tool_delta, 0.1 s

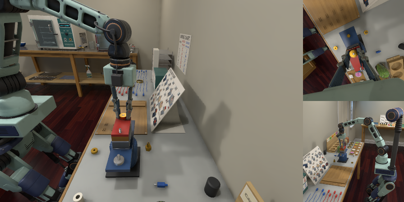R -99 296 454, -1 100 -1, 100 1 -9, 27. Base. Camera 514, 2 47 88, 100 -3 0

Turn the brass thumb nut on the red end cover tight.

R500500500499500553491 B500500500
